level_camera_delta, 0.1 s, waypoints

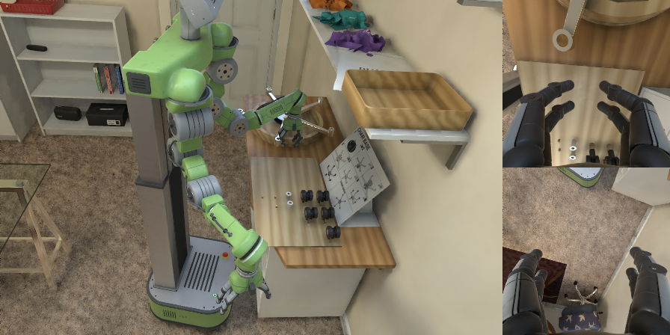R 48 1003 556, 0 100 0, 93 0 37, 126, tips 18 -74 147, 18 74 147, -18 74 147, -18 -74 147. L 268 1066 1450, 0 100 1, 99 0 11, 37, tips 19 27 147, 18 -26 146, -18 -26 146, -18 26 147. Base. Camera 1978, 5 65 76, 100 -7 0

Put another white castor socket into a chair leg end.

R500500500501499499500 L490510380499588501501t500500500m500501500r500499500 B499500500
